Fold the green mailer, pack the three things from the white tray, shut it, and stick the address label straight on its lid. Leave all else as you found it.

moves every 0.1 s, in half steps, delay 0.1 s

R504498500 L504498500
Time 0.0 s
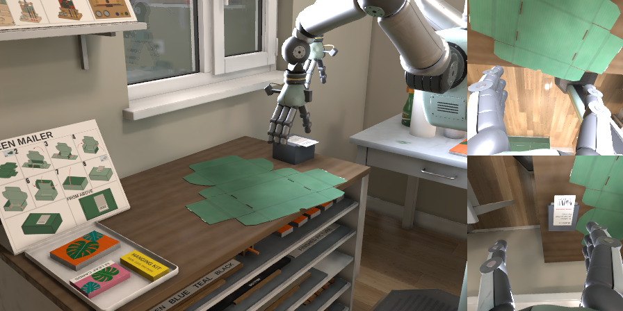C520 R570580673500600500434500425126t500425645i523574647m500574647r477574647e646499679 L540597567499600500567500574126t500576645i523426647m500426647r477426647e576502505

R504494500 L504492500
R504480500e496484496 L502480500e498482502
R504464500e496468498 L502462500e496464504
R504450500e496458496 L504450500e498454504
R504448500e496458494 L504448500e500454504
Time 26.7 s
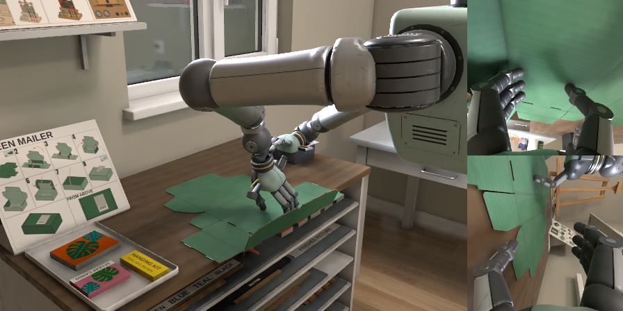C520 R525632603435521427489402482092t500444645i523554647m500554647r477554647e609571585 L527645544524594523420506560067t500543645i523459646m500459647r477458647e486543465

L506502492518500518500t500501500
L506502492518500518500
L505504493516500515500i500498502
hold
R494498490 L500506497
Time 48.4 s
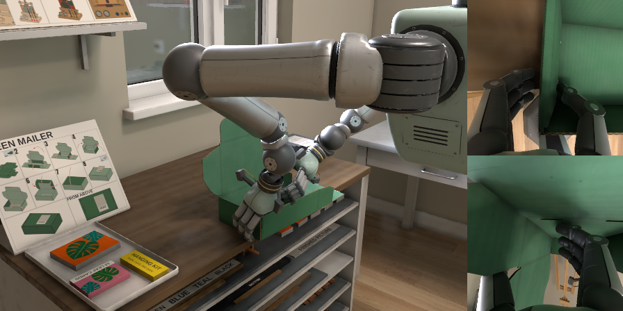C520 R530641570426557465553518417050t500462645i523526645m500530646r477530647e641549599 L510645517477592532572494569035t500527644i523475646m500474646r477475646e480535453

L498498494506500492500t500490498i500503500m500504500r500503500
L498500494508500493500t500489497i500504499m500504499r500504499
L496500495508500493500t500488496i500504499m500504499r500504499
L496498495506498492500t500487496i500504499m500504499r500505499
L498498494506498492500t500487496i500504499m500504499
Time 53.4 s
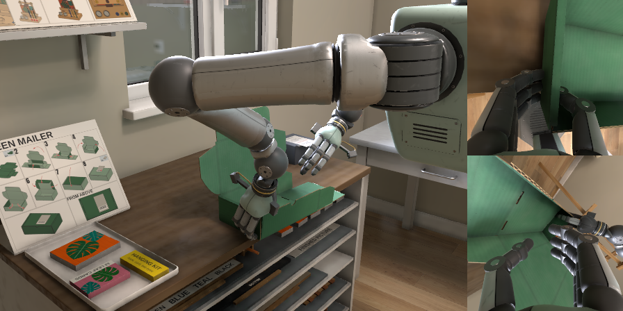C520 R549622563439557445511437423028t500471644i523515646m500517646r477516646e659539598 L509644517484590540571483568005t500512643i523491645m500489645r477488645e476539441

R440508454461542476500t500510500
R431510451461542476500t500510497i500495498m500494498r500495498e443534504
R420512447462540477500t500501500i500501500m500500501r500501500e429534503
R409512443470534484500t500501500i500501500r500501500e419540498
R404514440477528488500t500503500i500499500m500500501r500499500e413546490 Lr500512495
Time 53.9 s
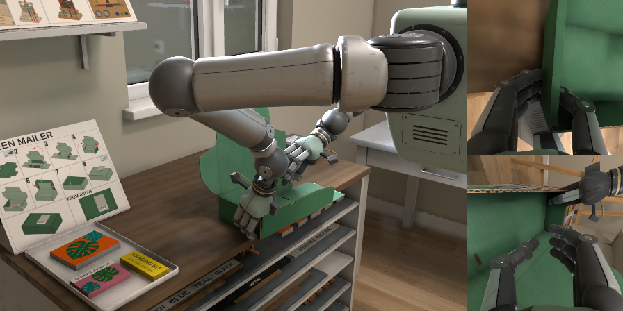C520 R530624551432553449470417454015t500481644i523514646m500514646r477514646e645547599 L509644517484590540571483568005t500512643i523491645m500489645r477488645e476539441

R416512448484520493500t500512496i500494498m500494498r500494498e423542487
R438508461489514496500t500501501i500501501m500501500r500501501e439530487 Lt500487495
R468504478494508500500i500503501m500502500r500503501 Lt500485494i500506498m500510496
Rr500504501 Lt500483492i500508497m500511495r500514494
Lt500480490i500509496m500512494r500515493
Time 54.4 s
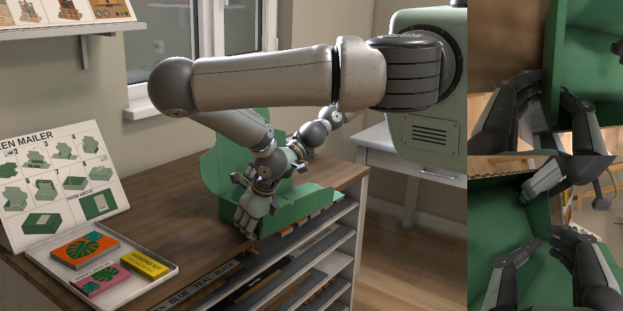C520 R511627539427550453458413473013t500484644i523514646m500515646r477515646e627556596 L509644517484590540571483568005t500512643i523491645m500490645r477488645e476539441

Lt500479489i500510496m500513494
Lr500516492
hold
L500500497
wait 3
R505498490500498500500 L508498488500496500500
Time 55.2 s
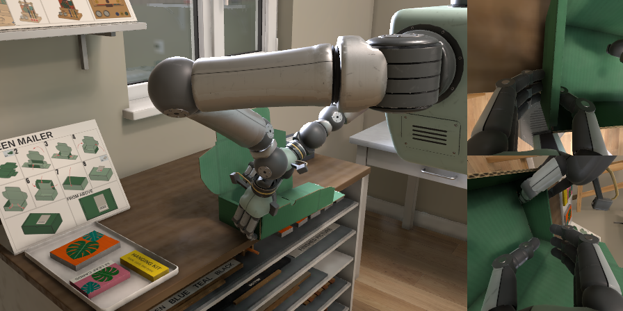C520 R511627539427550454458413473017t500482645i523516647m500516646r477516646e627556596 L509644516484590540571483568004t500512643i523491645m500490645r477489645e476539440

R507498484500494500500 L513498478500492500500
R507498481500492500500 L515498477500490500500
R507496481500494500500 L516498479500492500500t500482491i500508497m500512495r500515493
R505498488500496500500 L511498488500494500500t500479490i500509496m500513494r500516493
Lt500484493i500507497m500510495r500513494
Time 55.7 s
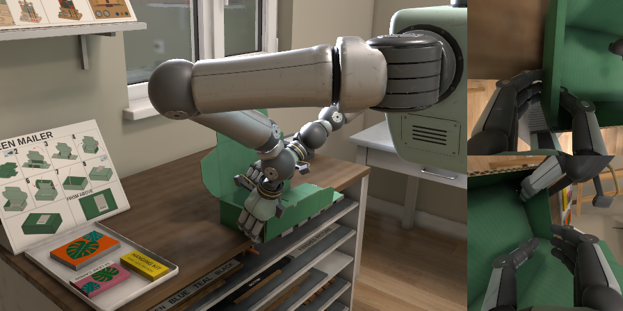C520 R512627536429550450459413471017t500482645i523516647m500516646r477516646e627556596 L512644512481590539567483572004t500512643i523491645m500490645r477489645e476540440

Lt500486494i500506498m500510496
Lt500483492i500508497m500511495r500514493
R498498494 Lt500479489i500510496m500513494r500516492
R483504477
R469512464 Lt500479490
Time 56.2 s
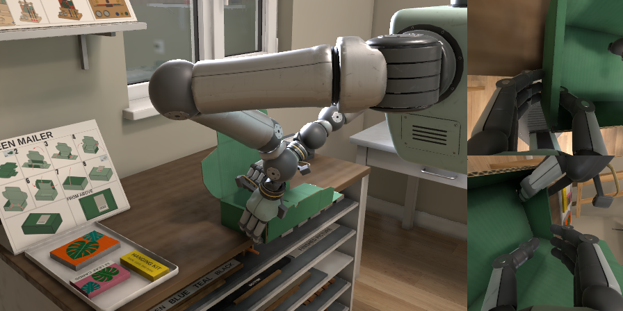C520 R512627535429550450459413471017t500482645i523516647m500516646r477516646e626556596 L512644512480590538566483573004t500512644i523491645m500490645r477489645e476540441

R465514459
R467510462e453512485
R479506473e467506489
R490504485
R498506494
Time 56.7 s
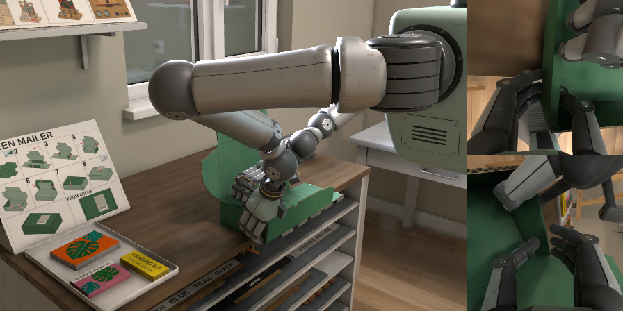C520 R504630527429550450460413471017t500482645i523516647m500516646r477516646e616560592 L512644512480590538566483573004t500512644i523491645m500490645r477489645e476540441

R500508497
R502512499 L502500499
R503518500 Lt500482492i500509497r500514494
R504520502 Lt500487495i500506498m500510496r500511495
R507526502 Lt500490496i500504499m500508497r500510496
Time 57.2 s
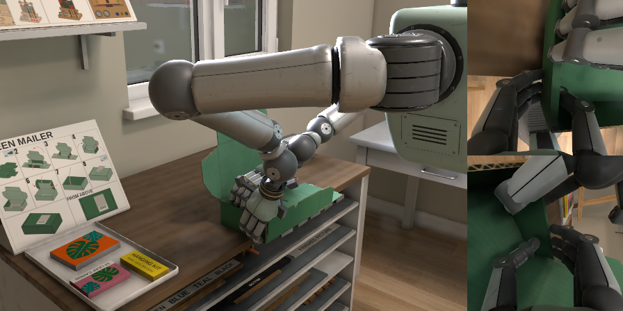C520 R503633525429550450460413471018t500482645i523517647m500517647r477517647e615562591 L512644512480590538566483573004t500512644i523491645m500490645r477489645e476540441

R508534503 Lt500495498i500501499m500504498r500507497
R508540503i500496499m500495499r500496500 Lt500497499i500500501m500503499r500505498
R505538503i500492498m500491498r500493499 Li500501500
Ri500488497m500487497r500489498
R505528503503500492500i500485497m500484497r500486497 Lt500497499
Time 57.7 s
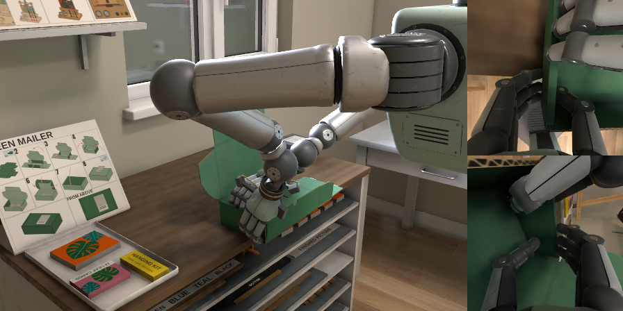C520 R504636526428547449462412472028t500482645i523527649m500527648r477526648e616565590 L512644511480590538566483573006t500513644i523489646m500489645r477488645e476540441

Ri500483496m500482496r500484497 Lt500498499i500501499m500503499r500503499
Ri500481495m500480495r500483496 Lt500499500i500501500m500501500r500501500
Ri500480495m500479495r500482496 Lt500501500i500499500m500499500r500499500
Ri500479494m500478494r500481495
Ri500478494m500478494r500481495 Lt500501500i500499500m500499500r500499500
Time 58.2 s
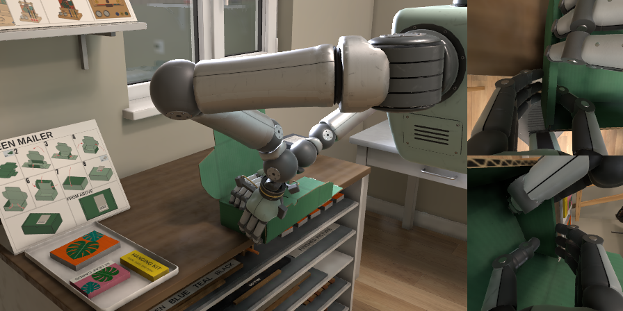C520 R504635526428546448463411472025t500482645i523524648m500524648r477523648e616565590 L512644511480590538566483573007t500513645i523489646m500488646r477488646e476540441

Ri500478493m500478493r500481494 Lt500501500i500498500m500499500
Ri500479493m500478493r500481494 Lt500503500i500497500m500497500r500497500
R507538502i500479493m500479493r500482494 Lt500507500i500492500m500493500r500492500
Ri500480493m500479493r500482494 Lt500510500i500490500m500490500r500488500
Ri500480492m500480492 Lr500492500
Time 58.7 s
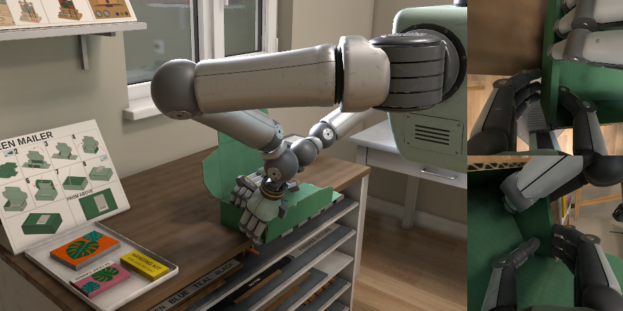C520 R503634526428546448463411473019t500482645i523519647m500519647r477518647e616565591 L512644512481590538566483573014t500516645i523485646m500485646r477484646e476540441

Ri500480492m500480492 Lm500495501r500496501
Ri500480492m500480492r500483494
Rr500483494 Lt500502500i500499500
Ri500480493
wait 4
L497500500
hold
hold
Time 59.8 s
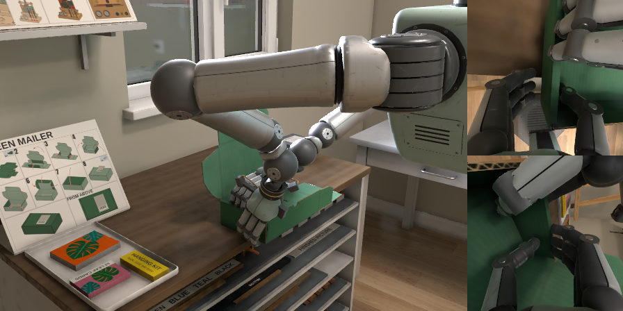C520 R503634526428546448463411473017t500482645i523517646m500517646r477517646e616565591 L512644512481590538566483573031t500525645i523477646m500477647r477476647e476540441

Rr500483495
hold
R510540502
R508522501
R504502499r500484495 L499496498
R503490497 L505472488
R504482499503498495500i500487495m500488495r500490496 L513444475t500499500i500501500m500502500r500502500
R510482502i500493497m500493497r500497498e495480507 L520424467500494497500t500495500i500504500m500505500r500505500
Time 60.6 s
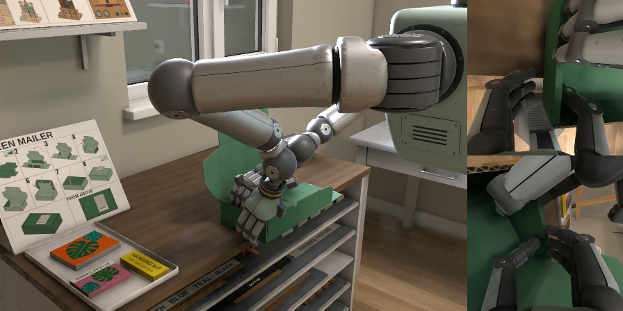C520 R502632525429549449461413472008t500482645i523507644m500507644r477507644e616563591 L512642511481590538566483573031t500525645i523477646m500477647r477476647e476539440

R512484508i500499500m500501501r500507503 L517420467499484493500m500505500r500505500
R525482526i500511504m500512505r500513504 L507436471499460480500t500501500i500504500r500504500
R545484546503498500500t500501500i500514506m500514506 L496454477500434469500t500497499i500501500m500502499r500502499e500458484
R562484563513486510500t500497500i500516504m500515504r500510502 L489464481498422464500t500490497i500504499m500505498r500505498
R572486572526472518500t500494500i500515502m500513502r500510501 L488468484498422464500t500497500i500501500m500501500r500501500
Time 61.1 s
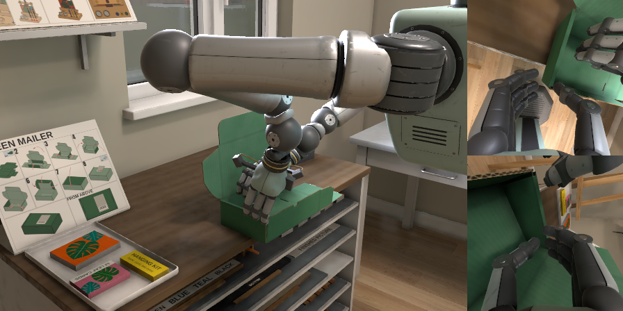C520 R508627531430550449460414470010t500482645i523508644m500509645r477512646e622557595 L514624503484593533539475588024t500523645i523481646m500482647r477481647e475526435

R570492566534464521500t500490500i500514501m500513501r500511501 L488470484500422463500t500496499i500502500m500502500r500502500
R561496556538460526500t500489500i500513500m500512500r500512500e537456513 L487470482499420462500t500502502i500499501m500498501r500499501
R557500548539458524500t500488500i500512500m500512500r500512500 L486474483499420462500
R556500550541458526500t500488500i500512500m500512500r500512500 L487476488500420463500t500502501
R556500550541456526500t500488500i500511500m500511500r500511500 L487480498497420463500e501498465
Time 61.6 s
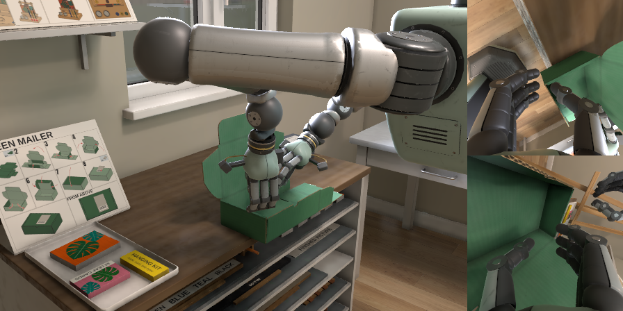C520 R526626548437554444492424436039t500471645i523528646m500528647r477528647e636546599 L511616498497597525460476589018t500519645i523482647m500483646r477483646e475522423

R559500550541456526500 L490486506494420463500i500501500
R557502551541458526500 L490494519491422465500
R557506554538458526500 L491500526491422465500
R556512560538456526500 L492502531491420465500
R553520565538454526500e513488500 L492502531490420464500e498516510
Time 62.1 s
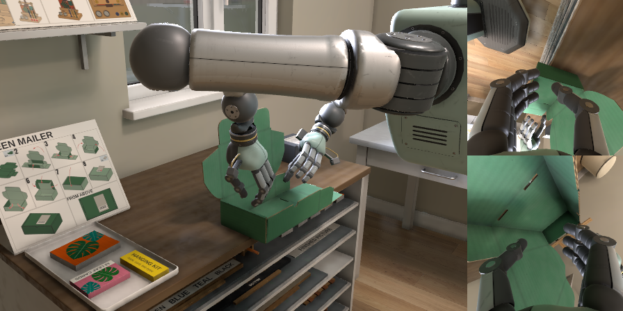C520 R542626562446561442538456419060t500460645i523538646m500538647r477538647e645537600 L508613501513596523407504536020t500520645i523482647m500482646r477483646e475524418

R553532574536452527500e504504499 L492502528490422464500e500514506
R554540578534454524500e494512502 L493504529491422465500
R546540572528460521500e484512503 L499508535491422465500
R534532555521468516500 L505512546490426467500
R519518531513480510500 L521522564491434468500
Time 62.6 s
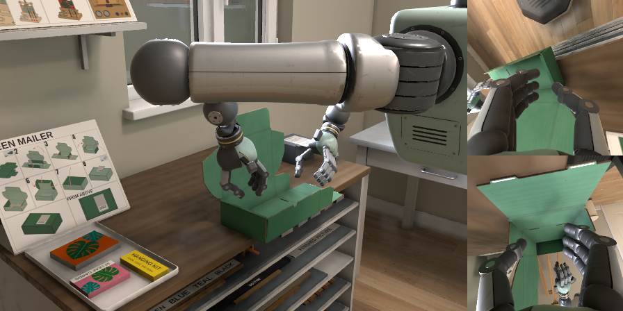C520 R556635583456568442575493435061t500460645i523538646m500538647r477538647e646537600 L506614511527592529415537463020t500520645i523482647m500482646r477483646e474530419

L535534578492444472500
R502500499 L544548579493456480500
L545560574494466484500
L541568557498482491500e515546566
L534570539502492496500
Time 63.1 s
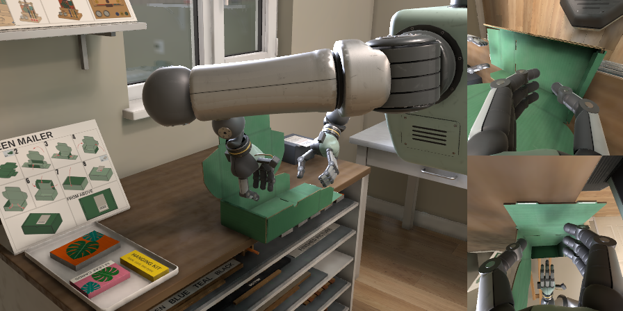C520 R558638587458570442581500441061t500460645i523538646m500538647r477538647e645537600 L515625531533587536453548426020t500520645i523482647m500482646r477483646e476542435

L524562525
L517552514
L508540506
L504534499
L502530499
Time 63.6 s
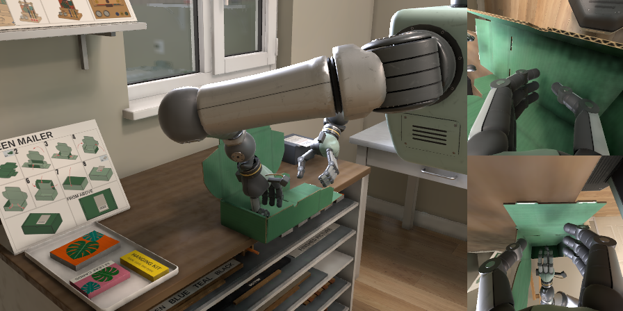C520 R558638587458570442581500441061t500460645i523538646m500538647r477538647e645537600 L521641538533587537456549425020t500520645i523482647m500482646r477483646e479552444

L500528497
L500522497
Lt500507503
Lt500510505
Lt500512506
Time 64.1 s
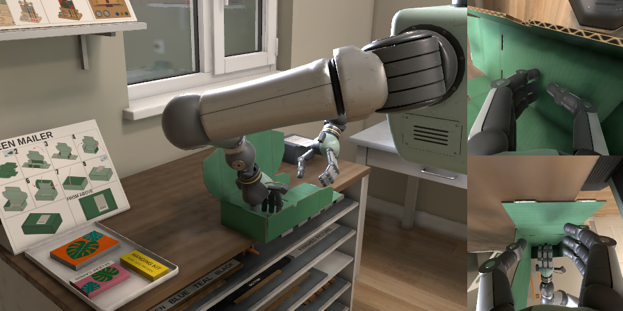C520 R558638586458570442581500441061t500460645i523538646m500538647r477538647e644537600 L520645538533587538456549425012t500512641i523482647m500482646r477483646e480555444

R497500503 Lt500514506
R477502517 Lt500516507
R457506529 Lt500517507
R445508513 Lt500518507
R446506489500502500500 Lt500519507
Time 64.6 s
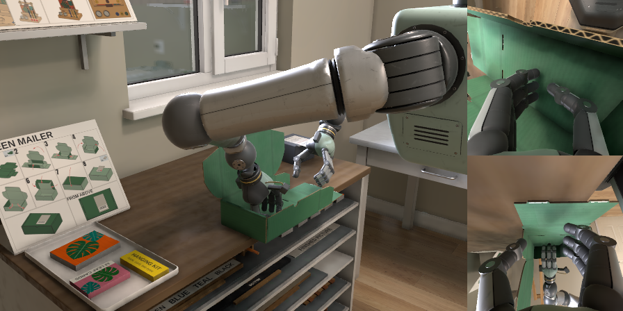C520 R554639590458570442581500441061t500460645i523538646m500538647r477538647e639538600 L521645538533587538456549425013t500513642i523482647m500482646r477483646e480555444

R464504476 Lt500521507
R485500476 Lt500522506
R499500477 Lt500523506
R509500477 L503518497t500523506
R517498462 Lt500524506
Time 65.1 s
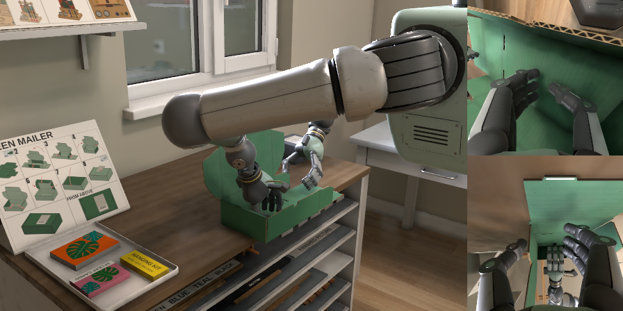C520 R546640585457570442580500441061t500460645i523538646m500538647r477538647e634541600 L521645539533586538456550425015t500515643i523482647m500482646r477483646e480554444

R522498449 Lt500524506
R512498440 Lt500525506
R496496437502500499500t500501499
R478496437503502497500 Lt500525505
R465498443503504497500 Lt500525505
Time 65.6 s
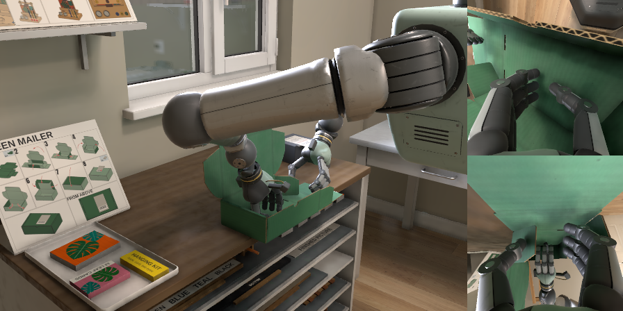C520 R549640572457570443580500440061t500459645i523538646m500538647r477538647e640541600 L521644539533586538456550425016t500516644i523482647m500482646r477483646e480554444

R457502447503508497500 Lt500525505
R453502451505510496500e462504498 Lt500525505
R454502458506508495500
R457500466506504495500t500500501
R475502480
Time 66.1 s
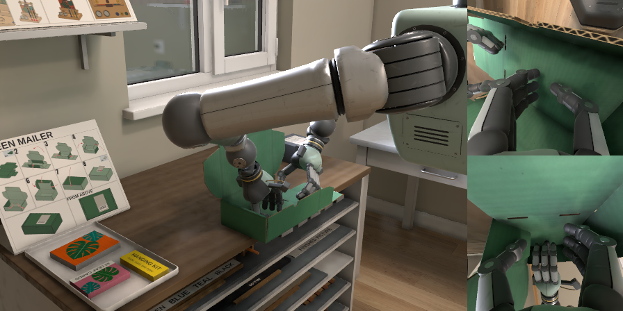C520 R538640559456574449576500435060t500460644i523538646m500538647r477538647e632542600 L521644539533586538456550425017t500517644i523482647m500482646r477483646e480554444

hold
L500522494497500500500t500525505
hold
hold
Rt500499500
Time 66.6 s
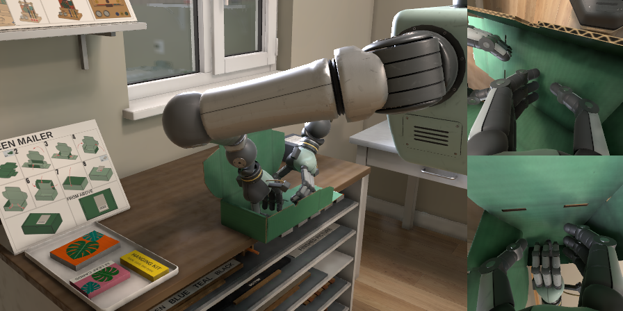C520 R535640556457575450575500434060t500460645i523538646m500538647r477538647e628542599 L521644539533587538456549425017t500517644i523482647m500482646r477483646e480554445

hold
R497500503
hold
Rt500498500
hold
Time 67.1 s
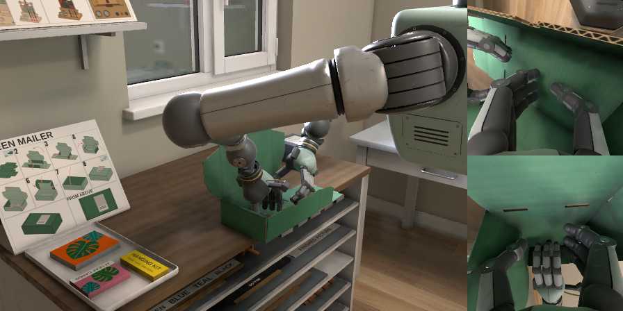C520 R535640556457575450575500434060t500460645i523538646m500538647r477538647e628542599 L521644539533587538456549425017t500517644i523482647m500482646r477483646e480554445

hold
R521498521498494501500 Lt500524505
R546496545497490503500
R565498560498492501500
R573500567500496497500
R574500574508502493500t500500499e549476502
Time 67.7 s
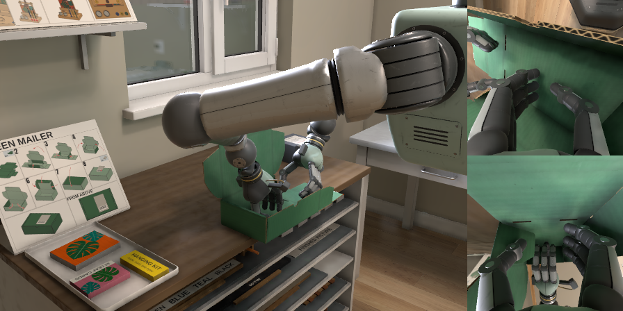C520 R543640564458574448579500438061t500459645i523538646m500538647r477538647e635541600 L521644539533587538456549425017t500517643i523482647m500482646r477483646e480554445

R578502573515508487500e551472501
R579502556518510484500t500501500e558484497
R582504535518510484500e566496494
R573502493515506487500e556494492 Le503504503
R557502456511502488500
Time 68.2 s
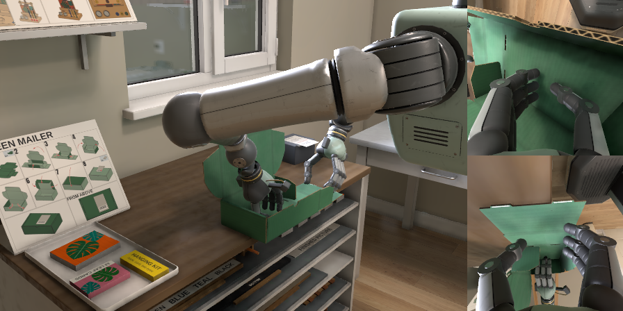C520 R565641581464584460574500433061t500460645i523538646m500538647r477538647e652536599 L521644539533587538456549425017t500517643i523482647m500482646r477483646e480554445

R520504443506500492500
R487504448
R473502468502500499500
R475500487
R479500503
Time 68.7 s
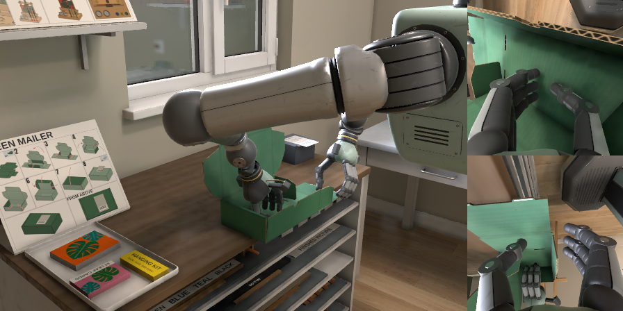C520 R569642570468588465574500432061t500460645i523538646m500538647r477538647e654536599 L521644539533587538456549425017t500517643i523482647m500482646r477483646e480553445

R476500512498500501500
R466500516497500503500 Lt500523505
R456502519495500504500
R451504513491500508500
R447504503488500510500
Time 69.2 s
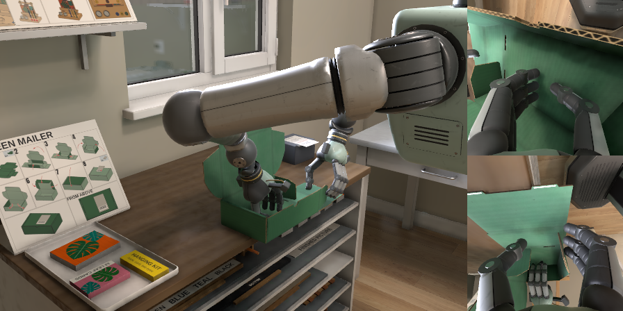C520 R561642573467587463574500433061t500460645i523538646m500538647r477540647e648537600 L521644539533587538456549425017t500517643i523482647m500482646r477483646e480553445

R448504492486500515500e467518502 Lt500523506
R450504482485500516500t500499500m500501500e473518499
R457502471485498513500
R460498466488494510500t500498500i500501501m500502500r500500499
R463494460494488508500i500502501r500501500
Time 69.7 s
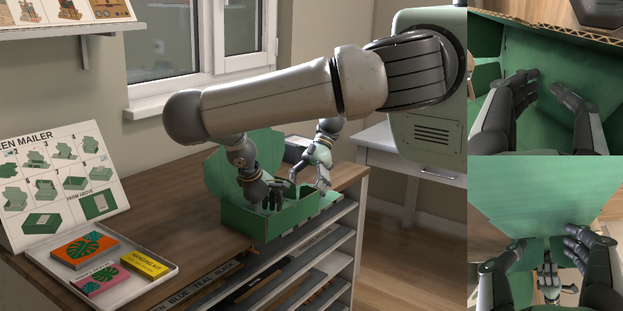C520 R548642570458577452575499434061t500460645i523539646m500539647r477539647e640541600 L521644539533587538456549425017t500517644i523482647m500482646r477483646e480553445

R464488457498484504500m500502500
R468488459500486500500t500496500i500503500m500503500r500504501
R467492462502490499500t500497500i500501500m500502500r500503501
R467496462506494498500t500493500i500504500m500504500r500506500
R470500468507498496500t500493500i500504500m500504500r500507500
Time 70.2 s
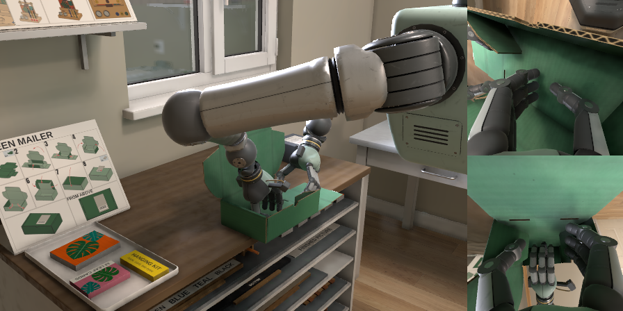C520 R539640560462574445582500443066t500457645i523542647m500541647r477541647e630543599 L521644539533587538456549425017t500517643i523482647m500482646r477483646e480553445

R480500480t500493500
Rt500495500r500505500
hold
Rr500502499
hold
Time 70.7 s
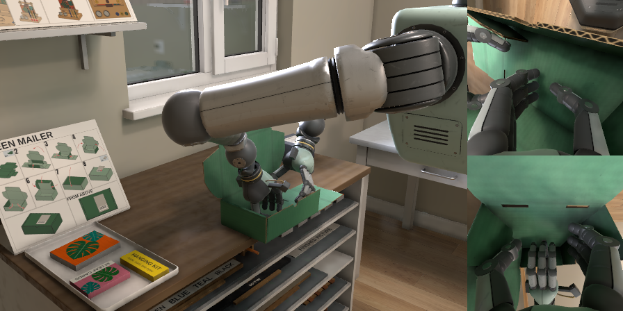C520 R535640555464577447583500444077t500451645i523545647m500545647r477547647e625543599 L521644539533587538456549425017t500517643i523482647m500482646r477483646e480553445

Rt500503500i500499500m500499500r500500499
R511500509498500501500r500501500
R528498526494502502500t500502500i500501500m500501500
R543496537491502505500t500499500i500502500m500503500 Lt500524505
R549494545488502508500i500503500e554492504
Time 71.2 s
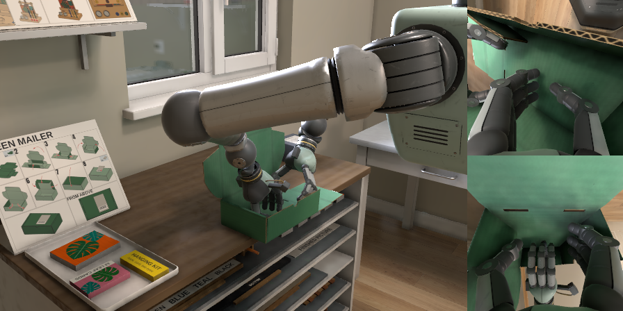C520 R537640558463575446582500443074t500453645i523545647m500545647r477547646e628543599 L521644539533587538456549425017t500517643i523482647m500482646r477483646e480553445

R552492545488502510500t500498500
R552492542489502512500
R559500523494510518500t500503500i500497500m500496500r500496500
R566510491504524526500t500505500i500496500m500495500r500495500
R571518463512536532500r500495500
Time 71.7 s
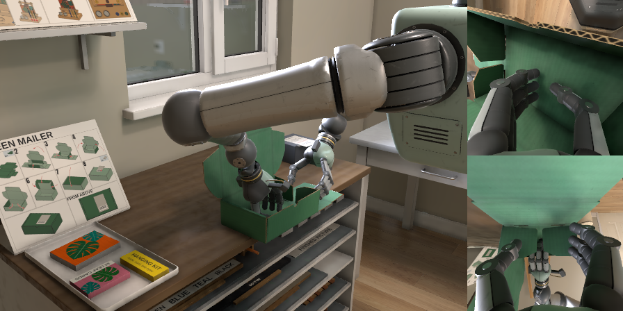C520 R551639568452566442580504440078t500451645i523547647m500547647r477548647e647543599 L521644539533587538456549425017t500517643i523482647m500482646r477483646e480553445

R568520450517540535500i500496500m500496500r500496500
R564520445518542537500r500497500 Lt500524506
R559520446520542536500t500499500i500500499m500499500r500499500
R559520449517540533500t500510499i500495500m500495500r500494500
R556520452516536531500t500502500i500499500m500499500r500499500e499568480
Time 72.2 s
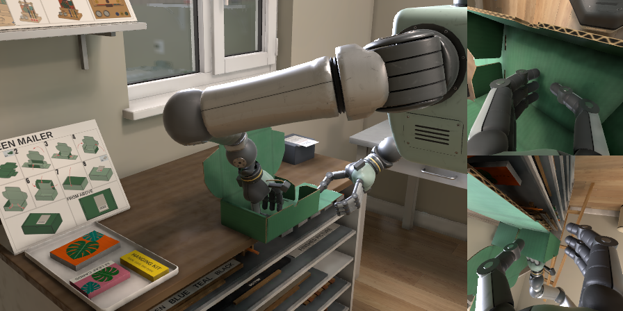C520 R567643558421553470552533421068t500456645i523542647m500541647r477542647e675549590 L521644539533587538456549425017t500517643i523482647m500482646r477483646e480553445

R541516462512528524500t500508499i500495500m500496500r500495500
R520508480508514512500t500498500i500501500m500502500r500502500
Ri500501500
hold
hold
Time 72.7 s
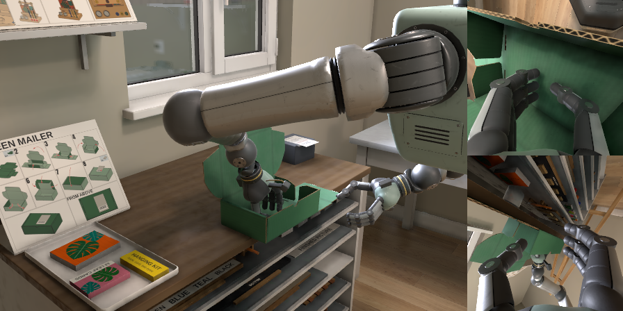C520 R578647550407538496524549416062t500460645i523540647m500540647r477540647e675561587 L521644539533587538456549425017t500517644i523482647m500482646r477483646e480553445

hold
R499500498t500499500
R497500497 Lt500523505
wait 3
R496532501505498509500e487538490
R491562502510496518500e470574478
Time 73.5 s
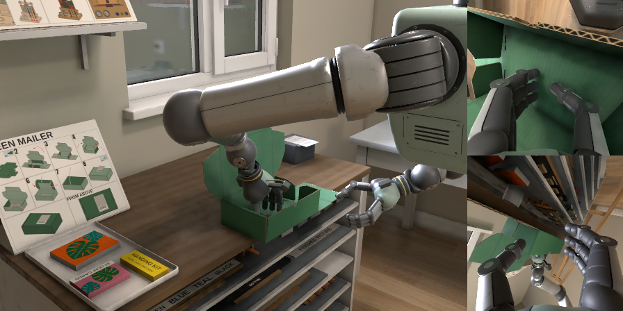C520 R577647550407538496524549416065t500458645i523541647m500541647r477541647e675561587 L521644539533587538456549425017t500517644i523482647m500482646r477483646e480553445

R491566502510496518500e465578475
R491550502509498513500
R490532503508498509500
R487518506507500505500
R478510511504500502500
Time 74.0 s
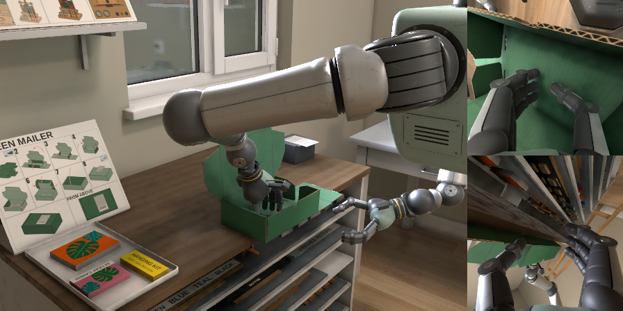C520 R575660551403525495519559422065t500458645i523541647m500541647r477541647e667577581 L521644539533587538456549425017t500517643i523482647m500482646r477483646e480553445

R472504516503500500500
R473500518504500499500
R478498514504498499500
R484492509504498499500
R491486505505498496500
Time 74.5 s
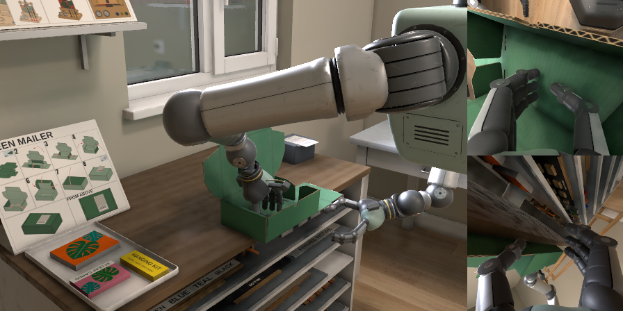C520 R569662555403524495519562424065t500458645i523541647m500541647r477541647e664579581 L521644539533587538456549425017t500517643i523482647m500482646r477483646e480553445

R498470504508498491500
R502454506514496485500t500499500
R500446506523492480500
R496446501529488475500
R493446498532486470500t500498500
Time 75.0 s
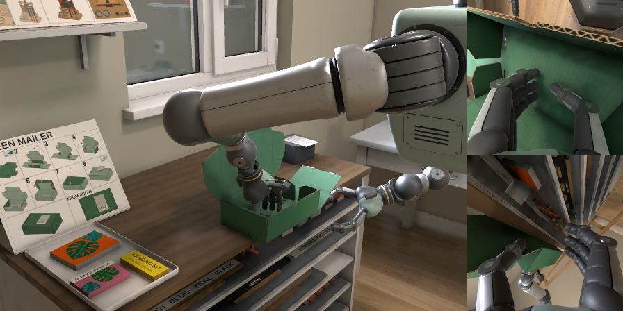C520 R568653556406535496528568432065t500458645i523541647m500541647r477541647e668567587 L521644539533587538456549425017t500517643i523482647m500482646r477483646e480553445

R490446498532484470500t500497500i500501500m500501500r500501500e521430516
R486444496531482471500t500494500i500503500m500503500r500503500
R484444493526480472500t500493500
R481440493525480474500t500493500
R478440493525480474500
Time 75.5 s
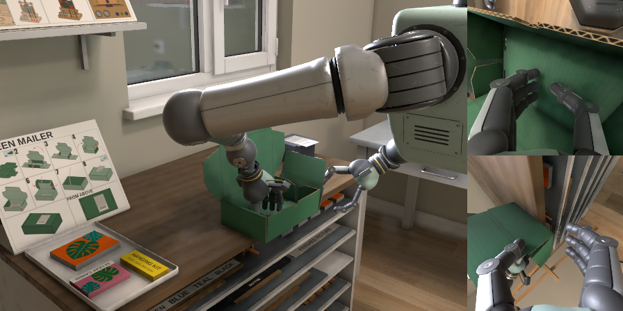C520 R566639556420560496556572459069t500456645i523543647m500543647r477543647e675549590 L521644539533587538456549425017t500517643i523482647m500482646r477483646e480553445

R470448489523476472500t500496500i500501500m500501500r500501500
R462464490523474472500
R457482492523474472500t500498500
R454498492521476472500t500500499i500499500m500499500r500499500
R455512497515480471500t500502500e362476529
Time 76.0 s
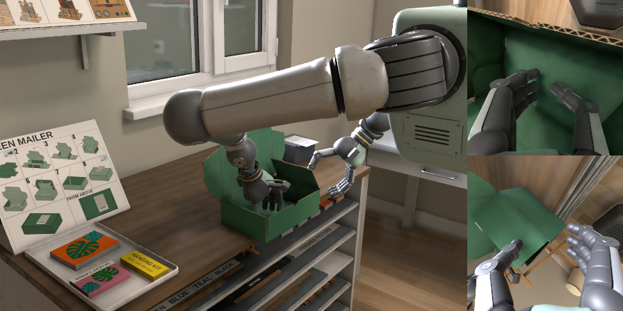C520 R559627554438578497578562490074t500452645i523544647m500544647r477544647e663543596 L521644539533587538456549425017t500517643i523482647m500482646r477483646e480553445

R457520500511486470500t500508500i500496500m500496500r500496500e361476519
R467520499505492469500t500518498i500491499m500491499r500490499
R476516497501498470500t500528495i500485498m500485498r500485498
R486518499502502469500t500500501i500501500m500501500r500501500
R489520499502500469500t500495502i500503501m500501501r500502501
